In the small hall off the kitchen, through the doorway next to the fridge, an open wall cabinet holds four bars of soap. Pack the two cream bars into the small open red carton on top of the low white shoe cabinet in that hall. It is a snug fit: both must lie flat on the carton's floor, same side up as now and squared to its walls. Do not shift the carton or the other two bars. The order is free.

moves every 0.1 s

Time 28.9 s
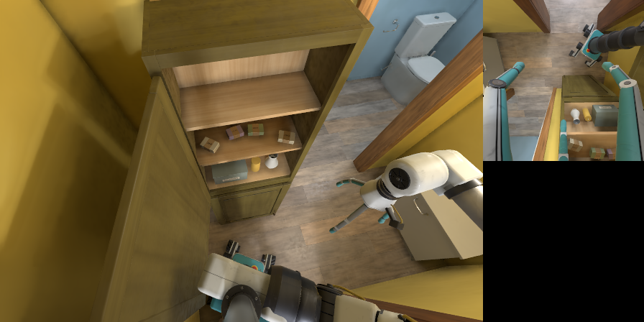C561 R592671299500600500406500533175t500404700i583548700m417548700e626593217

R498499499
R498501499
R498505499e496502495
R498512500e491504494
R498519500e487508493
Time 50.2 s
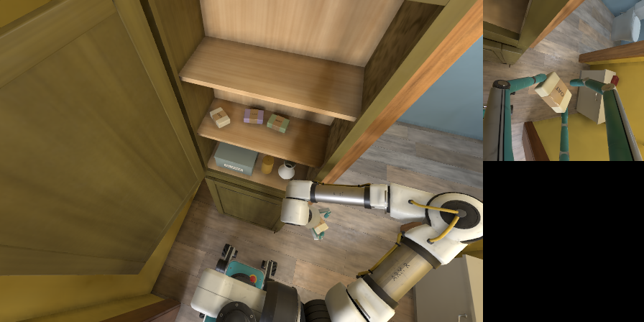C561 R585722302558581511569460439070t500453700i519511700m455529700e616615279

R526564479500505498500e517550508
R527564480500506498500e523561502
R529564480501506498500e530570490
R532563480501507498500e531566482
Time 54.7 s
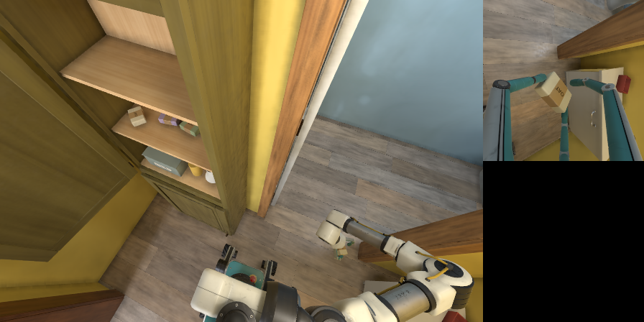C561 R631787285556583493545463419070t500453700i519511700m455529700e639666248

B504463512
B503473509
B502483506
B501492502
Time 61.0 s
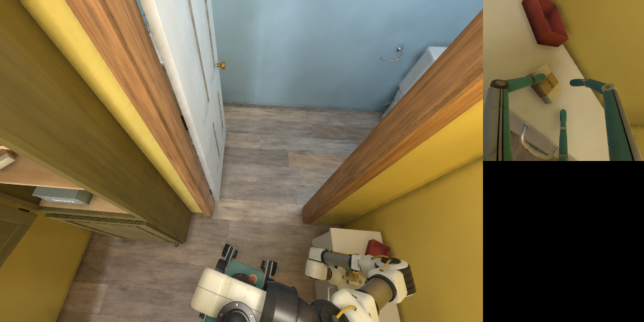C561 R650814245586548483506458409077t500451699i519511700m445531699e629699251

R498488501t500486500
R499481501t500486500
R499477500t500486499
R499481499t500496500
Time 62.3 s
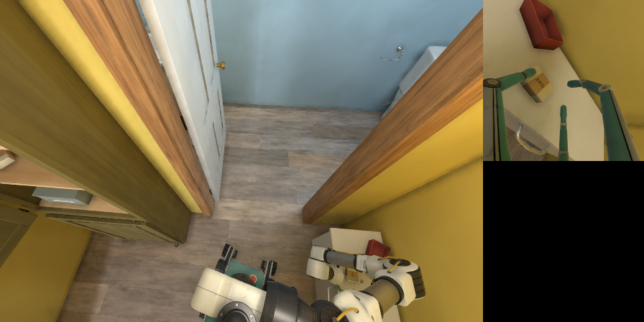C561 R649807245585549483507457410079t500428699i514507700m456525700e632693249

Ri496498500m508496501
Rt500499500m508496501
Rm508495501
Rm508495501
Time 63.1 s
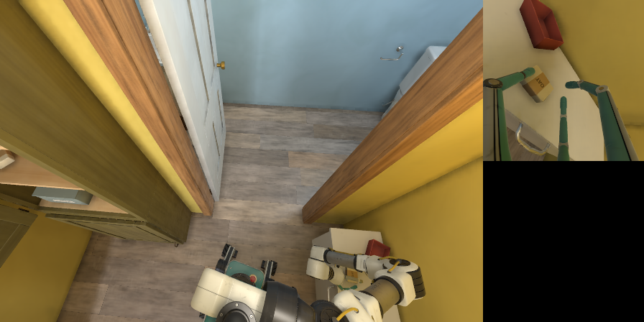C561 R649807245585549483507457410062t500426699i510505700m477514701e632693249

Rm508495499
Rm508495499
R499498500500501500500m508496499
R499499503502507499500m507496499
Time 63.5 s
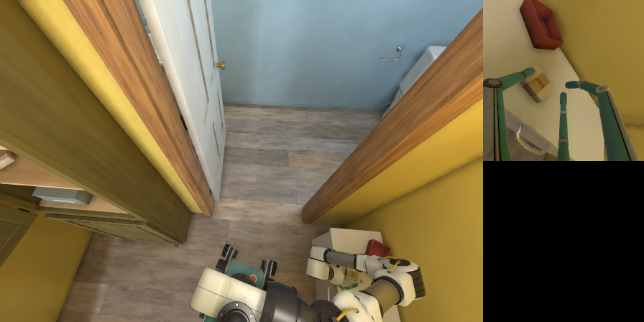C561 R649807245585549483507457410055t500426699i510505700m485508700e632693249

R499501507504514498500
R499502510506519497500
R498502510507521497500
R498502510507522497500
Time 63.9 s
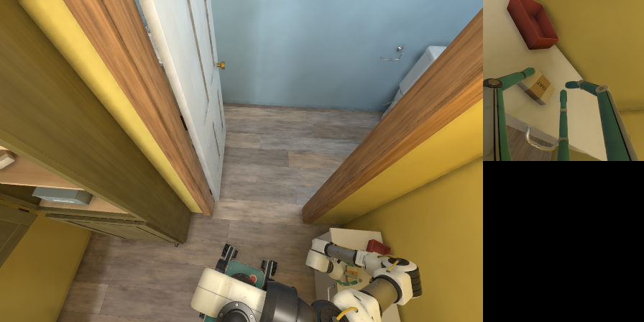C561 R649808246583548473493461408051t500426699i510505700m491505699e631695250

R499502511507522498500
R499502511507522498500
R499502511507522497500
R499502510507522497500
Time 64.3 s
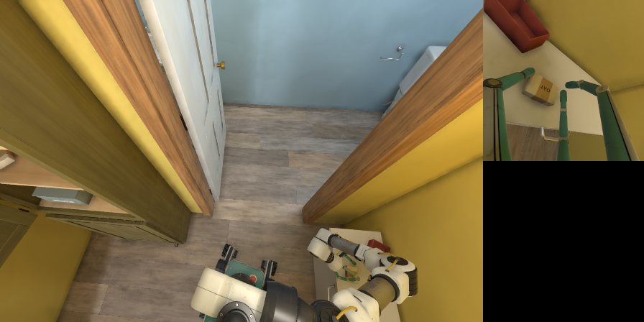C561 R648809249575549455467469411051t500426699i510505700m491505699e630696252

R499502510507522497500
R500501510507522497500
R500501510507522497500
R500501510507522497500
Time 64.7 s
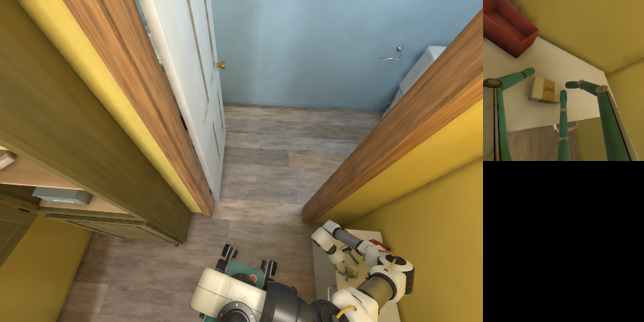C561 R648810251564550442445477419051t500426699i510505700m491505699e628698253

R500501510507522498500
R500501509507522498500
R501501509507523497500
R501502509507523497500
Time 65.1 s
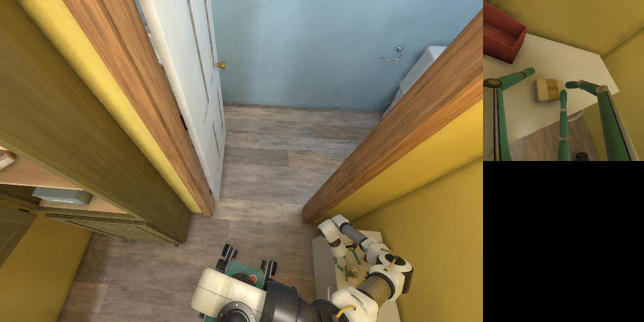C561 R647811253550554432427484434051t500426699i510505700m491505699e627699253

R501502509507522497500
R501502508507522497500
R501502508507522497500
R501503508507522497500
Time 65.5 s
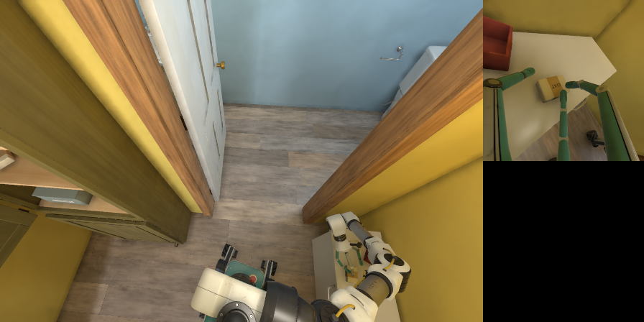C561 R646812256534557426412491453051t500426699i510505700m491505699e626700254

R501503507507522497500
R501504507508522497500
R501503507508522496500
R501503507507522496500
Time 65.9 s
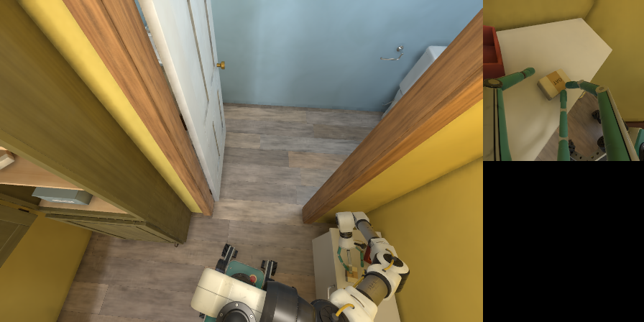C561 R646814258518563424403497475051t500426699i510505700m491505699e626701254

R501503506507522496500
R500504506507522497500
R501504506507522497500
R501503506507522497500
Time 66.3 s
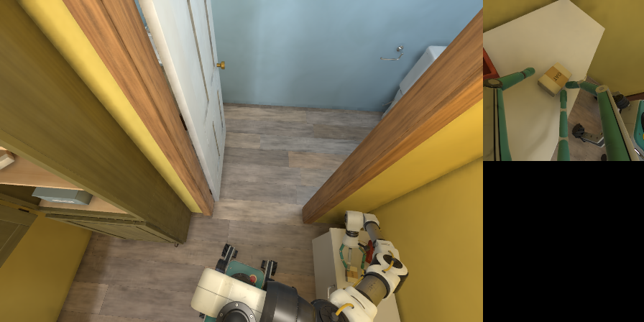C561 R645816260504567426400501496051t500426699i510505700m491505699e625703253

R501503506507521497500
R500501503505515497500
R500500502503509498500
R499499501
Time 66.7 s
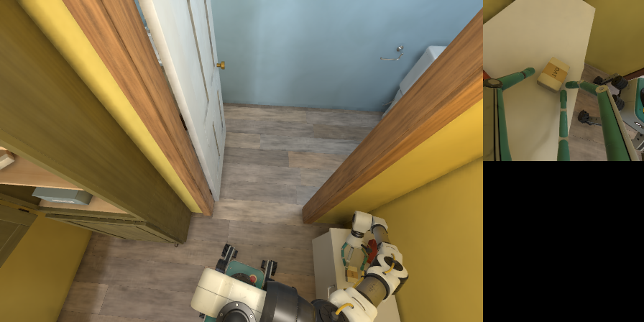C561 R645818262491572431401504517051t500426699i510505700m491505699e625703252

hold
hold
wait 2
R498505497
R498511494500501499500
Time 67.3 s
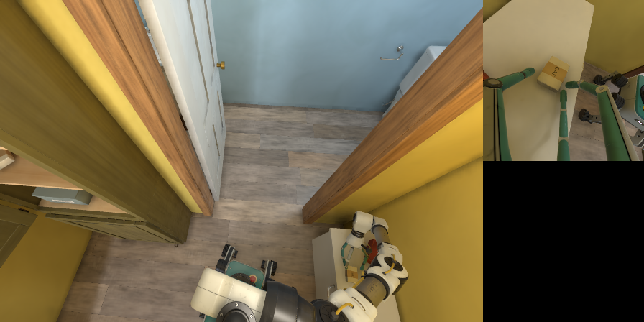C561 R645818262490572432402504519051t500426699i510505700m491505699e625703252

R497515493
R498513494
R498509496
hold
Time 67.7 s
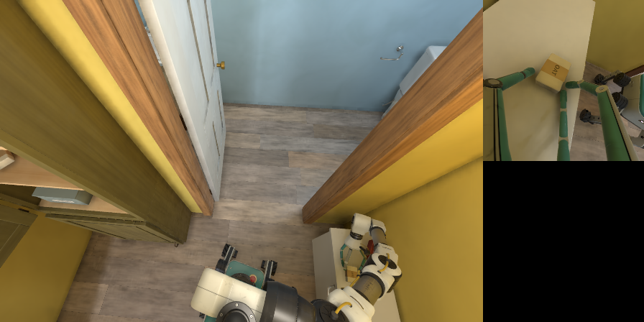C561 R644823261490572432402505520051t500426699i510505700m491505699e622707254

hold
hold
hold
Rt500510501
Rt500514501
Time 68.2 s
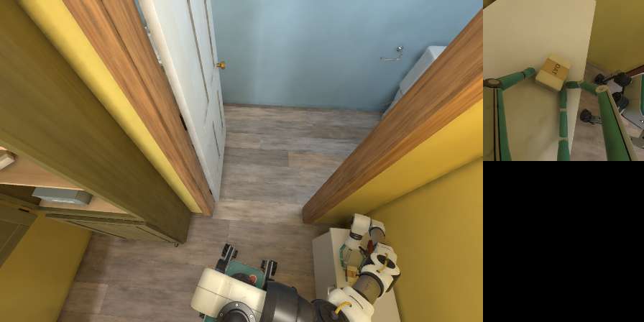C561 R644824261490572432402505520050t500428700i510505700m491505699e621707254

Rt500514501
Rt500514500
Rt500513500
Rt500514500m499499501
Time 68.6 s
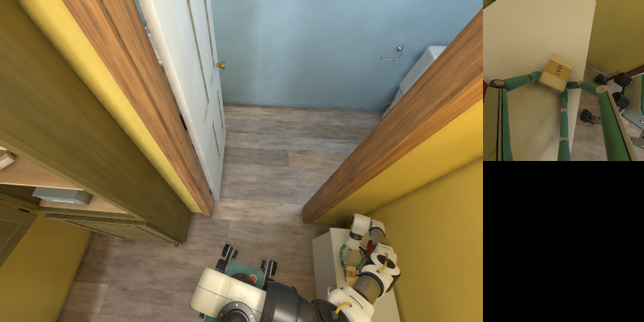C561 R644824261490572432402505520041t500442700i510506700m491507699e621707254

Rt500514499i499498499m499496500
Rt500514500i499495499m498492500
Ri498492498m499490499
Ri498488498m501489498
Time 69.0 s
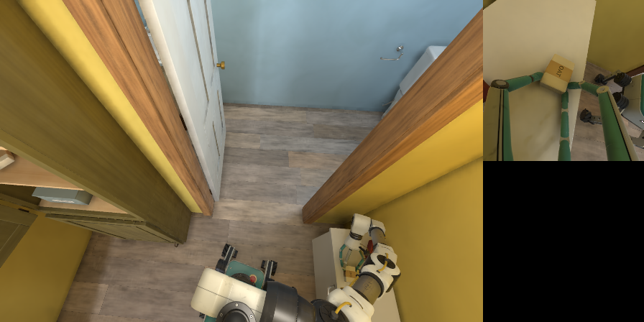C561 R644823261490572432402505520041t500446701i510508700m491509700e622707254

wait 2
Ri500498500m500497500
Ri499497499m499495499
R499496499i499495499m499492499
R502488500501497501500i499492498m500490498
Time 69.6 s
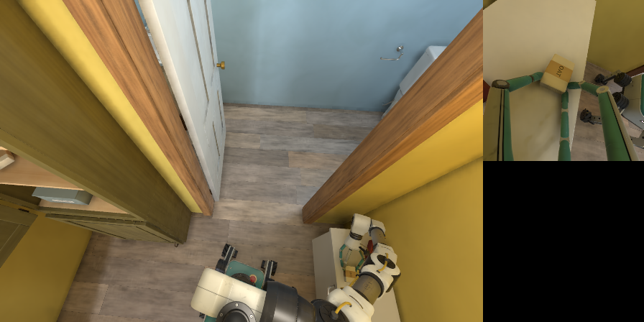C561 R644823261490572432402505520041t500446701i510508700m491509700e622707254

R507479502503494502500i499489497m502489497
R514471504506489504500i498489497m503488497
R518467505507486506500
R522465506508483507500
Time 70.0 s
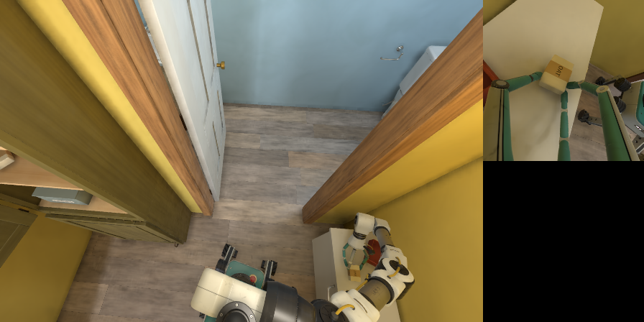C561 R648817262494575434401501510040t500444701i510507699m491507699e628700248

R524465507509481507500
R525466507510480506500
R525467507510480506500
R525470507510480506500
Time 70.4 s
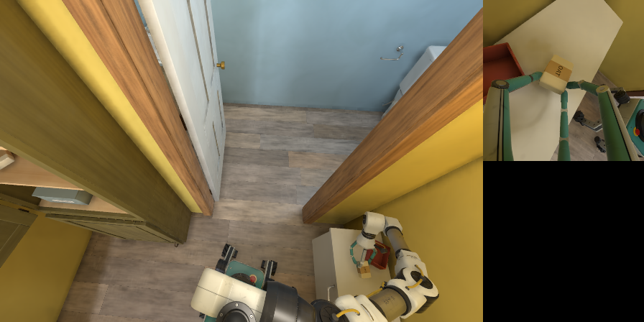C561 R655808265500581441401494492040t500444701i510506699m491507699e635690240

R524472507510480506500
R524475508510480505500
R525476508511480505500
R525479509511480504500
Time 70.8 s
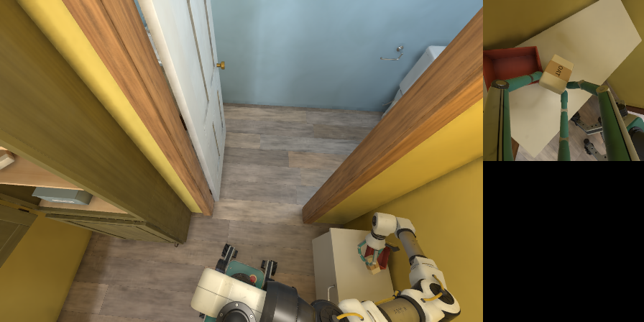C561 R665800268507588453406490466040t500444701i510506699m491507699e639682233

R525482509511480504500
R524485510511480504500
R524488511511479504500
R524491511512479504500
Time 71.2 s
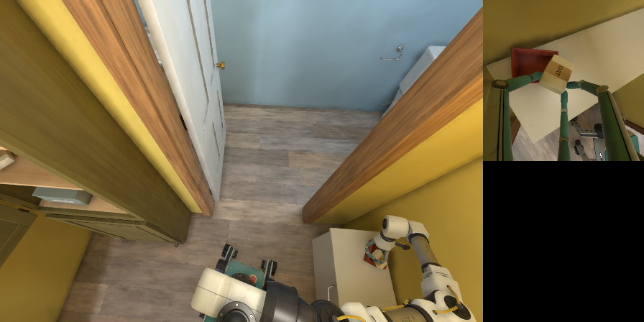C561 R673796273512593466417490445040t500444701i510506699m491507699e641677226

R523493511512480503500
R523496510512480503500
R523499510512480503500
R523503509512480503500
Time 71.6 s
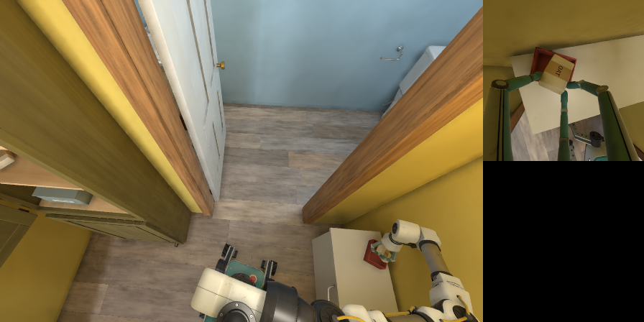C561 R681795277514597481431495427040t500444701i510506699m491507699e642675221

R522505508512481503500
R515504506509486501500
R509501503
hold
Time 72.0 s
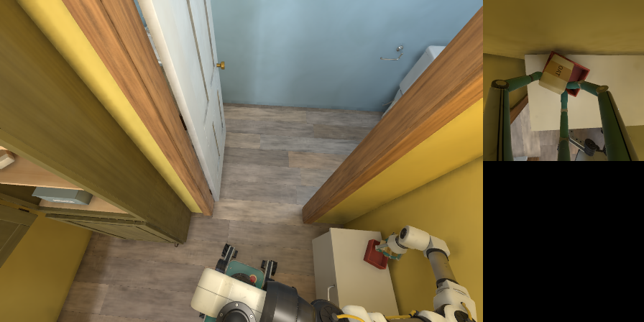C561 R687797281513599493445501417040t500444701i510506699m491507699e642675219

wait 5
R498498500
hold
hold
R498504500501499502500
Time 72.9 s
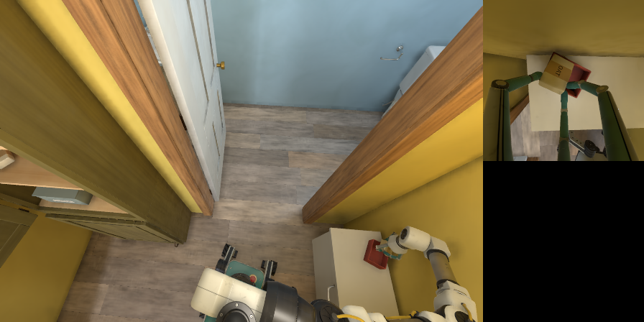C561 R687797281514599494445502416040t500444701i510506699m491507699e642675219

R498511500502499503500
R498518499502499503500
R499520500
R499520500
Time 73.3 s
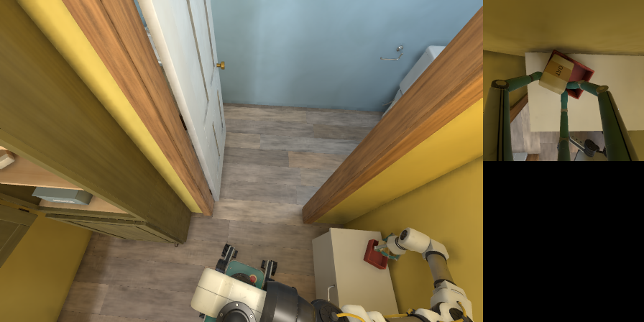C561 R687801281511599495446502416040t500444701i510506699m491507699e641678220

R499518499
R499516499
R499514498e497511512
R500512498
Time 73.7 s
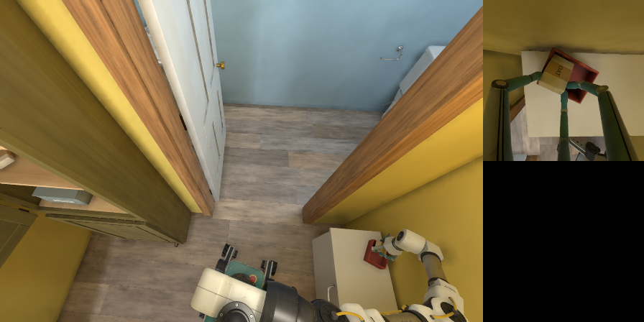C561 R687808281510599495446502416040t500444701i510506699m491507699e640682223

R500510499
R499507499
hold
hold
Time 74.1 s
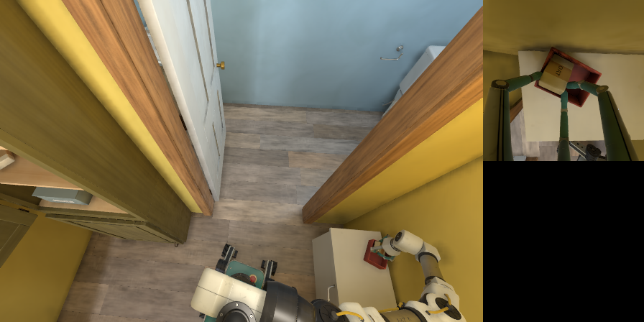C561 R687812281510599496446502416040t500444701i510506699m491507699e639684225

hold
R499499499
R500500499
hold
hold
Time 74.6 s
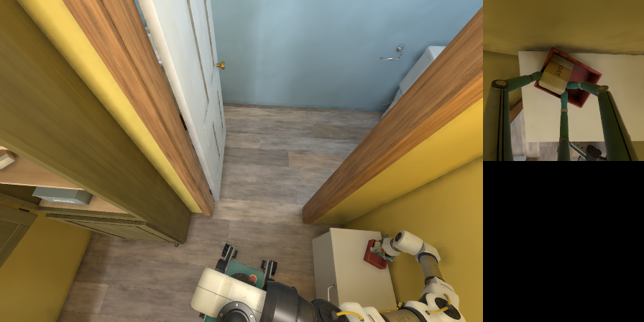C561 R688812281511599496446503416040t500444701i510506699m491507699e639684225

Ri499498500m499497500
Rm499495501
Ri499496500m498493501
Ri499492499m500490500
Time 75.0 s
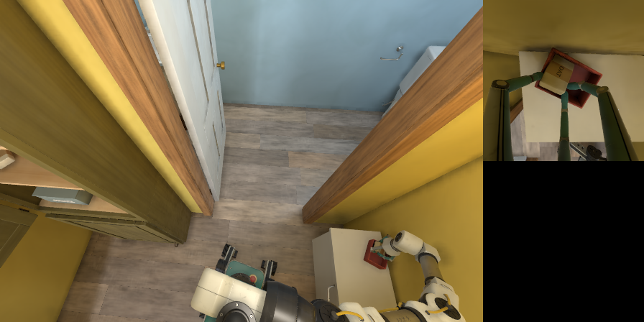C561 R688812281511599497446503416041t500445701i509509700m489509701e639684225

Rt500489500i508500500m492497500
Rt500486499i506499499m492498499
Rt500486499i506500499m494499499
Rt500490500i505505500m497506499
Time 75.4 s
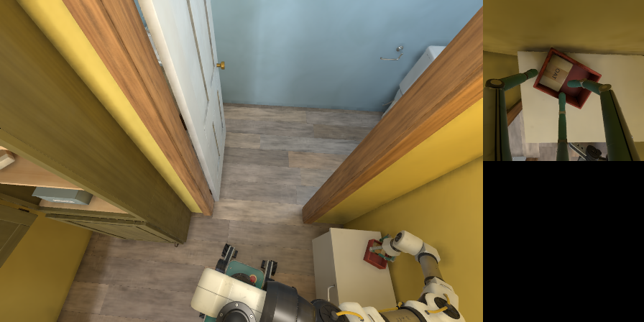C561 R688812281511599496446502416057t500431700i515508699m483507700e639684225

Rt500497501i503506501m498511500
Rt500501501m497512500
Rt500504500i500502500m499511501
Rt500503500i499500500m500506502
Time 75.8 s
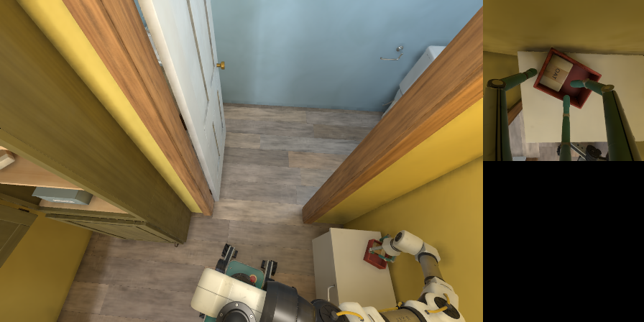C561 R688812281511599496446502416065t500431701i518513700m483518700e639684225

Rm503498502
Rm501491502
Rm501488501
Rm501488499
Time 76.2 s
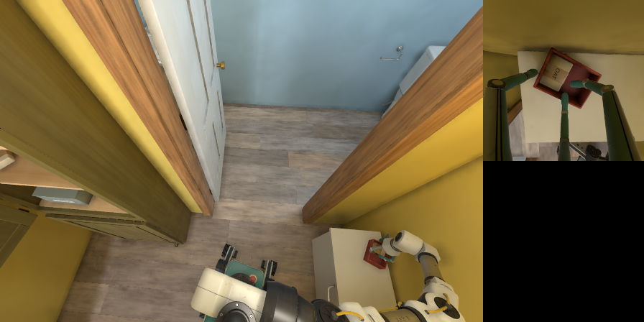C561 R688812281510599496446502416059t500432701i517513700m485510702e639684225

Rm500492498
Rm499501499
Rt500497499i501499499m497505499
R498496500t500496499i502499499
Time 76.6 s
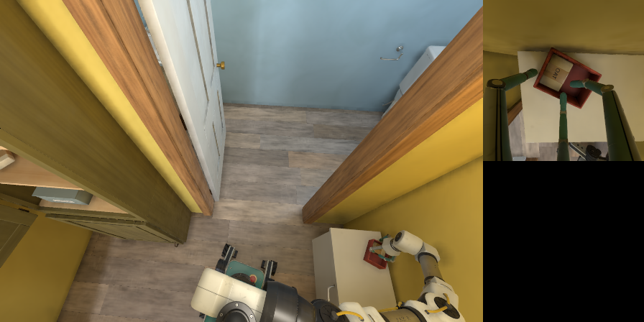C561 R688812281511599496446502416060t500431701i517512700m484509700e639684225

R493487500t500495499m497503499
R487476500i501499500
R475469500499501502500
R464467500498501505500m499500500
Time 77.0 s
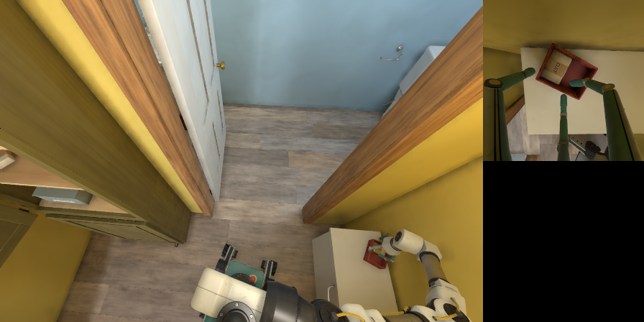C561 R683806281510599495446502416065t500427700i519511699m481511700e641680222

R451472499496501509500
R442478497495501512500i501500500
R436483495494502515500
R434485493493502517500
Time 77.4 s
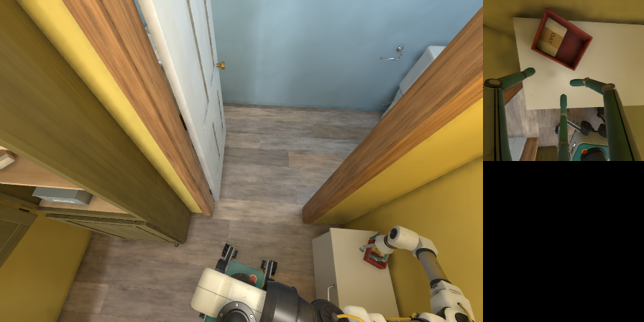C561 R665799280498600490445491417066t500427700i519511699m481511700e642675217

R433486493492502518500
R434485493492502519500
R434485492491503520500
R434484492491503521500
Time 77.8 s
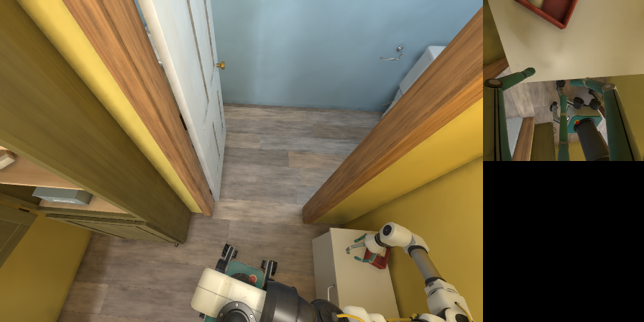C561 R646796277480597483446475419066t500427700i519511699m481511700e642675217

R434484492491503521500
R434484492492503521500
R434484491492503521500
R434483491492503521500
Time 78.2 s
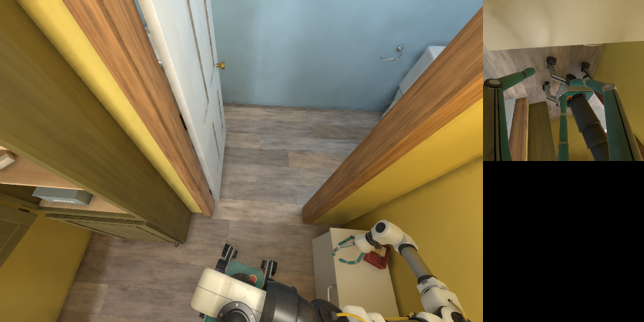C561 R621790274456586475452454425066t500427700i519511699m481511700e641677217

R434483490491503521500e498510507
R434484490491502521500
R434484491491502521500
R434484491491502521500
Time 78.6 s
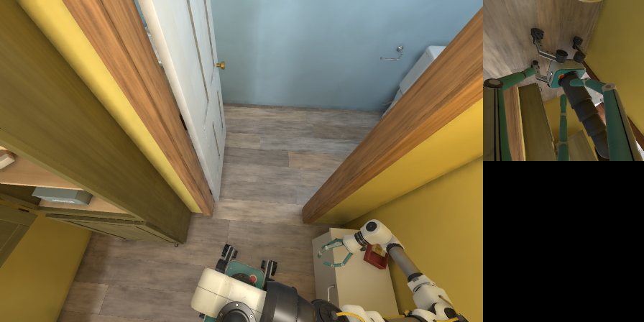C561 R599784270438572468463437431066t500427700i519511699m481511700e641680219

R434484491491503520500
R434483491491503521500
R433483491491503521500
R434483490491503521500
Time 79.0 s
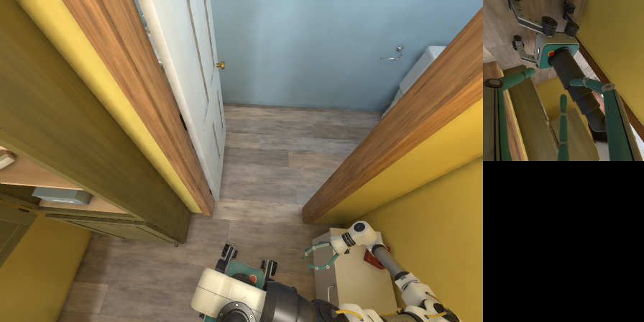C561 R577778267423553464477424439066t500427700i519511699m481511700e639685220

R433484490491503521500
R433484490491503520500
R433484490491503521500
R433483490491503520500
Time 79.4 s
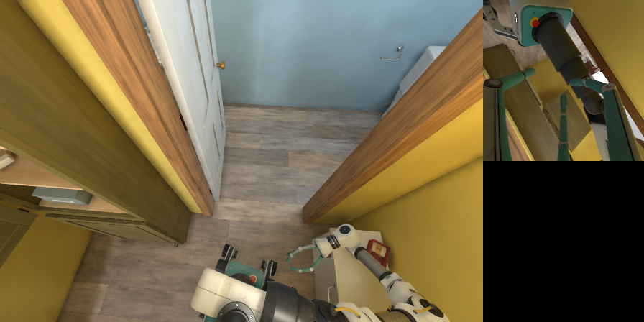C561 R556772264413531462493415448066t500427700i520511699m481511700e636693222

R433483490491502521500e486528507
R436483491491502519500
R453488493493502514500
R473492496
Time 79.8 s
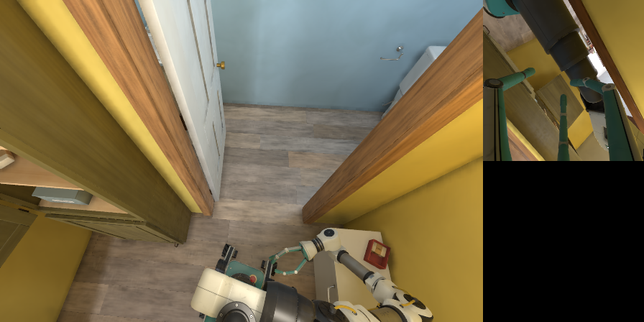C561 R539766261408511462508411455066t500427700i520511699m481511700e632701224

hold
hold
R498499499500500501500
hold
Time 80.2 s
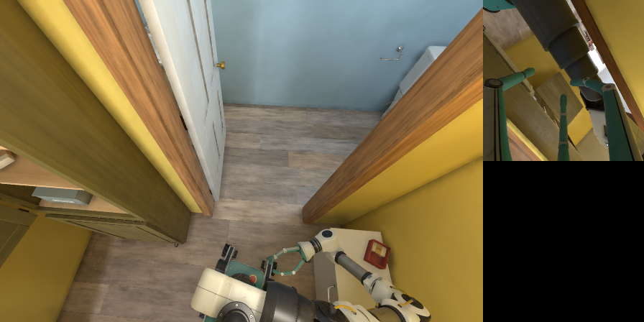C561 R536765261408508463510411456066t500427700i520511699m481511700e631703224

hold
Ri494497501m506497501
hold
Ri494496500m506496500
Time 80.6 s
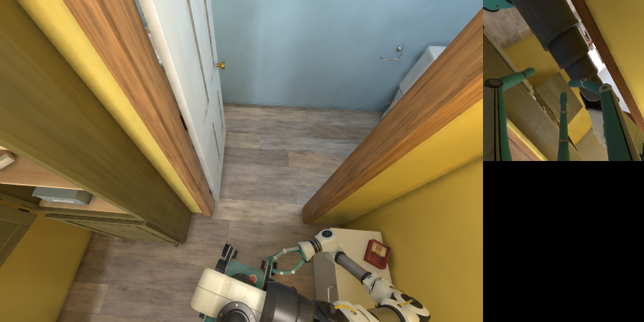C561 R536765261408507462511411456059t500427700i515509700m486508700e631703224

Ri494496499m506496499
hold
hold
Rm501500500
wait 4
R499500500
hold
hold
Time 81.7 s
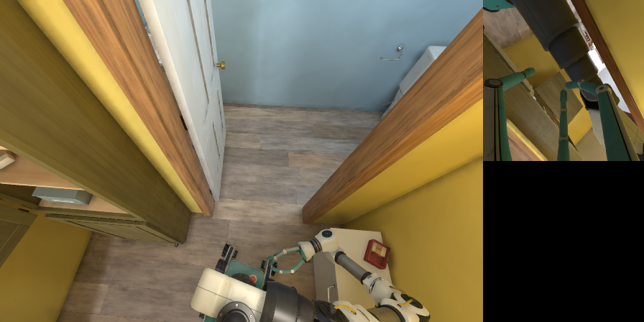C561 R536765261408507462510411456051t500427700i510505699m491506700e631703224

hold
hold
B498506504
B494516512
B490528520
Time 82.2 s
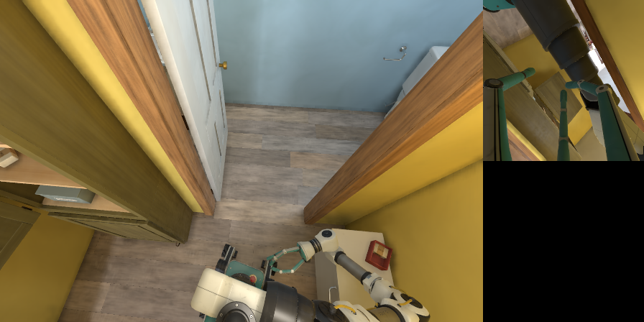C561 R534766261408507463511411456051t500427700i510505699m491506700e628703225

R495498500 B486539528
B482548534
B479554539
B478557542
